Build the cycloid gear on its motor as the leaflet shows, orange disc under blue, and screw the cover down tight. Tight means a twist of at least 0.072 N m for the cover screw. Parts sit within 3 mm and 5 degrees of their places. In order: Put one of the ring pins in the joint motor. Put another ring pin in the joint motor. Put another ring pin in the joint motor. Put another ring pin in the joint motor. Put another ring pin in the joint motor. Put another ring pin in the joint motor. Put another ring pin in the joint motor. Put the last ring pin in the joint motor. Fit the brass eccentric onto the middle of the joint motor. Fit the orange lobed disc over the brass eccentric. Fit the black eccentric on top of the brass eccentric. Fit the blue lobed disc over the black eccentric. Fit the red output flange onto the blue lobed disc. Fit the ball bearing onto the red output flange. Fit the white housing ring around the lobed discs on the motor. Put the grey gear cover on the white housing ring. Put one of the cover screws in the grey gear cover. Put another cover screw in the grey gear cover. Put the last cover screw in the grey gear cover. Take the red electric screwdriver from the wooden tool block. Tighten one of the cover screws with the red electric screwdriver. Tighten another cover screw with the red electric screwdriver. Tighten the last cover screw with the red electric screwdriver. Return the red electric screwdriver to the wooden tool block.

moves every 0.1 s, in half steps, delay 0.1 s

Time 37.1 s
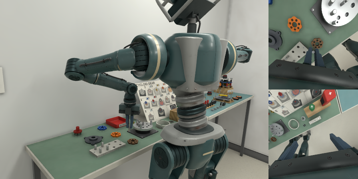C511 R595548567500600500588500547110e665505542 L497605500500600499598500479011e434524463

L570482575e550502589
L570482575
L570484575
L569490570
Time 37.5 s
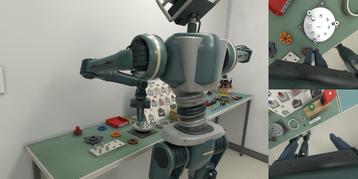C511 R595548567500600500588500547110e665505542 L513601516500600499598500478011e446525483

L551514553
L530536532
L512540514
L503532503
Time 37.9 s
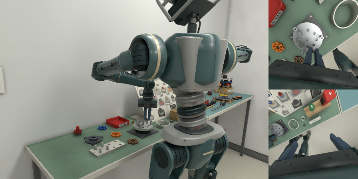C511 R595548567500600500588500547110e665505542 L522606526500600499598500479011e458530494

L500518500
hold
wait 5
L500502500
L499508498
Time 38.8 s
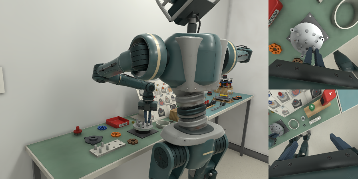C511 R595548567500600500588500547110e665505542 L523608526500600500598500479011e458531494

L499520498
L500526500
L500518500
Le504496505
